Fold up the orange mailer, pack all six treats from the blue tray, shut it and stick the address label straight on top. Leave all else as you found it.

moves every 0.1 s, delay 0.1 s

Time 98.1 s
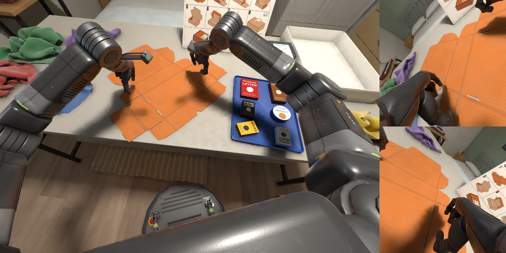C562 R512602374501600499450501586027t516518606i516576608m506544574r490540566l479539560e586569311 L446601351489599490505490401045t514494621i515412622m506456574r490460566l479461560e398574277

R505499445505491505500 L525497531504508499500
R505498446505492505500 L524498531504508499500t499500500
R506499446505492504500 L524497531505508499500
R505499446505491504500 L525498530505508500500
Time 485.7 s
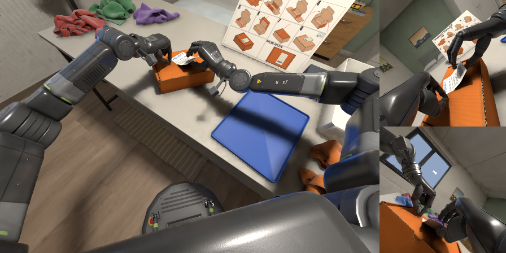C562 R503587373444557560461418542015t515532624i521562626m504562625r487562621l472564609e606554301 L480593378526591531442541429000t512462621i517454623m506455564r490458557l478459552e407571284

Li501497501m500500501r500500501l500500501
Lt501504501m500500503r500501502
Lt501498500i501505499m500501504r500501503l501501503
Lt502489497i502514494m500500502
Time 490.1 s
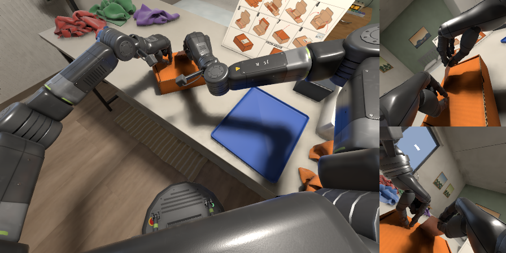C562 R499580375474563573478422559000t515541624i521552625m504553625r487548621l473549609e590540312 L480593379526591532442541429000t512463622i518448626m506457573r490459565l478461558e408571285

R502506494502499501500t500507498i500494498m500497499e501504500 Lt502502502i500501500
R503509492503499502500t500506498i500495498m500498499e501509500 Lt502501502i499501500
R502511492504500502500t500505498e501512501
R502511493504500501500e500512501 Lt501499501i499501500
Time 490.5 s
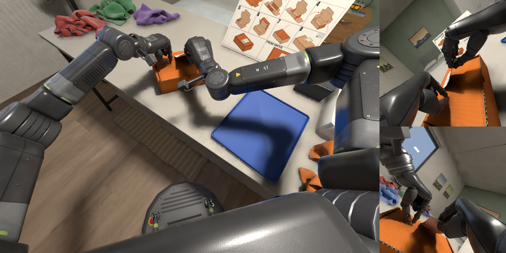C562 R500582373472560575479420557000t515541624i521552625m504553625r487548621l473549609e591542312 L480593379526591532442541429000t513462623i518448626m506457574r490459566l478461559e408571285

R501512494503499501500t500505498i500496498e499511501 Lt502498501
R502511495i500497499m500499500 Lt502498501
R502511496t500505499 Lt502497501i500501500
R501507497 Lt501500500i500503499
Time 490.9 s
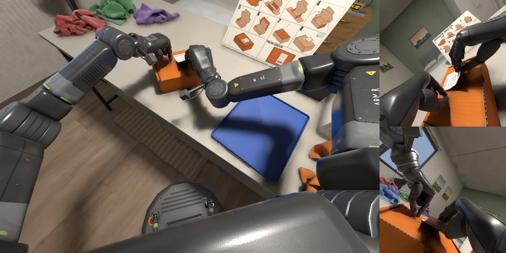C562 R501587371471557577480418554000t515540624i522552625m504553625r487548621l473549609e591546312 L480592378526591532442541429000t514460624i517447626m506457574r490459566l478461559e408571285

R500503498t500504499 Lt502491497i502513496m500500498r500500498l501499499
Rm500498499 Lt503482492i503520491m500500497r500500497l501499497
Lt503485495i503515494m500500497
Lt502490497i501508497m500500497r500500497l501499497
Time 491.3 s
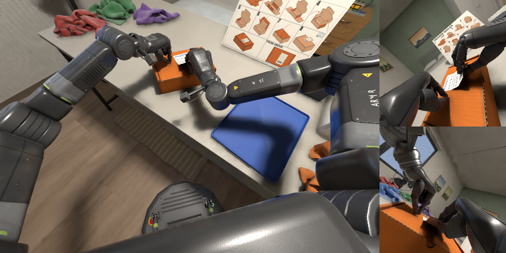C562 R501589371471557576480418554000t515540624i522552625m504553626r487548621l473549609e591547312 L480593378526591532442541429000t513459624i518451625m506456572r490459564l479460557e408571284

R499497500t501506498i499496499 Lt502495498i501504498m500500497r500500497
R498492503499500499500t501509497i499494498m500497499 Lt502497499i501503499m500500497l500500498
R497486507497500499500m500497498 Li501503499m500500497r500500497l500500498
R496483509496500498500t501510496i499493497r500499500 Lt502498499r500499498
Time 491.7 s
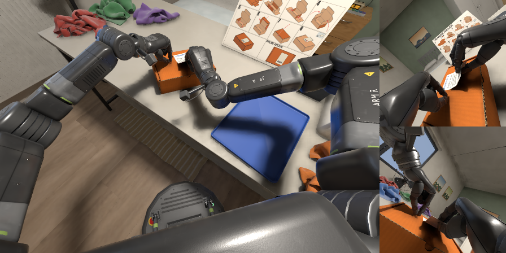C562 R500587372471558576479419555000t515540624i521551626m504553625r487548621l473549609e591547312 L480593378526591532442541429000t513458624i517448626m506456568r490459561l479460555e408571284

R496485510495500498500m500497498e496483501 Lr500499499l500499500
R495484509495501498500t501510497m500497499 Lt501498499m500500501l500500501
R496485508496501498500 Lm500499500
R497485506497502499500 Lm500500501
